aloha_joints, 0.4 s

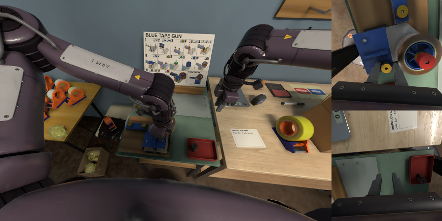R joints 128 39 -125 104 -74 25 60, 484 -207 1033, 0 -1 -100, -100 0 0, 25. L joints 114 21 -111 123 -68 12 83, 347 41 961, 0 0 -100, 95 -31 0, 31. Torso joints 735. Base. Head 6 53. Camera 130 7 1438, 60 6 -80, 10 -100 0
[1.988, 0.358, -1.936, 2.149, -1.180, 0.213, 1.443, 0.28, 2.231, 0.678, -2.186, 1.824, -1.287, 0.436, 1.049, 0.22, 0.735, 0.000, 0.000, 0.000, 0.099, 0.918]

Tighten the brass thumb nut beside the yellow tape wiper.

[1.955, 0.371, -1.903, 2.148, -1.217, 0.196, 2.394, 0.28, 2.232, 0.678, -2.186, 1.824, -1.287, 0.436, 1.049, 0.22, 0.735, 0.000, 0.000, 0.000, 0.101, 0.918]
